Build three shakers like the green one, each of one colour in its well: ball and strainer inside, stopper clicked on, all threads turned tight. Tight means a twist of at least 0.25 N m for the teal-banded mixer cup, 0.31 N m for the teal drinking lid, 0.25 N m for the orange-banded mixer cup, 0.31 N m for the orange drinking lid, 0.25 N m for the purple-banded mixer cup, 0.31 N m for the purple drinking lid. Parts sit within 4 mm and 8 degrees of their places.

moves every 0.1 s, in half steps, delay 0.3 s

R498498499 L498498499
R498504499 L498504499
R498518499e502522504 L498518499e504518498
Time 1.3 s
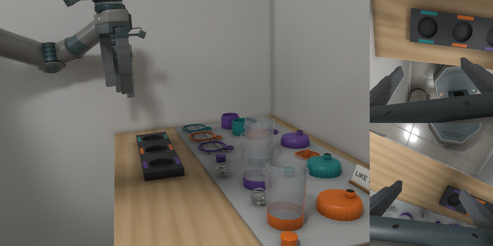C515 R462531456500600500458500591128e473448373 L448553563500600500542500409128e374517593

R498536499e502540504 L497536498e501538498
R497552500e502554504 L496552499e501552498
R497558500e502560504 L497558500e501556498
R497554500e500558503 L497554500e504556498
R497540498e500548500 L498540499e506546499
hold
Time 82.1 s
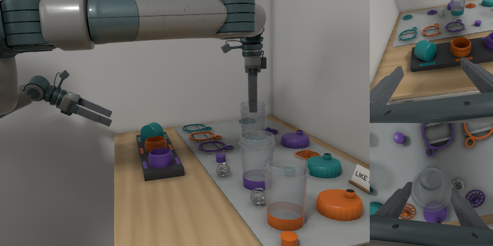C515 R558569536500600500518500598084e530493455 L432574561585550515518500402128e294565557

hold
R496500499
hold
R497494498
R497478498
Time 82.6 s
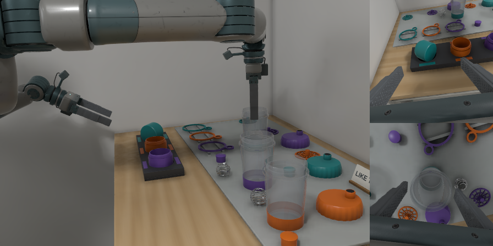C515 R559574536500600500522500598104e529495456 L432574561585550515518500402128e294565557

R492462501500504497500
R462452516498522493500
R427456535496546489500
R392472551492568484500
R372490560489580481492
R360504563488588480500e475498607
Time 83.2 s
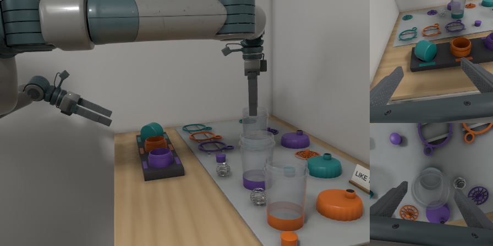C515 R557569536501600500525500597104e530494455 L433574561585550515517500402128e294565557

R354512564485592481500e464502621
R351516561482594484500e452504640
R348518562480594487500e439516647
R345518562479594488500e427522649
R341518564478594493500e418528644
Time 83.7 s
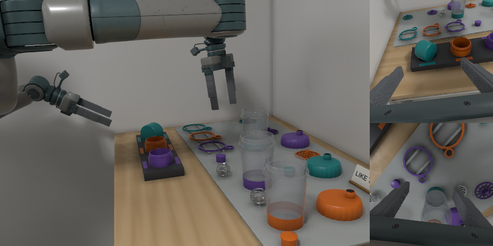C515 R532567549510599488572500569096e526493471 L432574561585550515518500402128e294565557

R340520563476594494500e410528638
R338520564477592497500e407534623
R343518563477590500500
R349518560479586504500
R378514550484570505500
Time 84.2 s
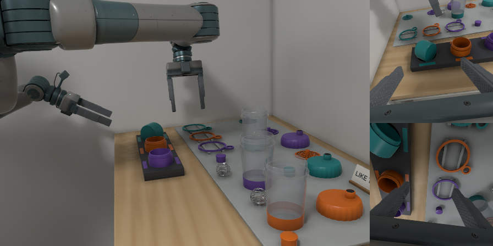C515 R501572563502595468600501508096e512496501 L432574561585550515518500402128e294565557

R411510537489550504500
R448504521495530504500
R474502508
hold
hold
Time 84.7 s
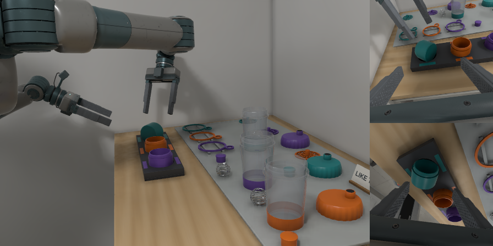C515 R472576576478589459588499452096e496504519 L432574561585550515518500402128e294565558

hold
R496506492499498502500
R493520487496498502500
R491544483495498504500
R491562485496498502500
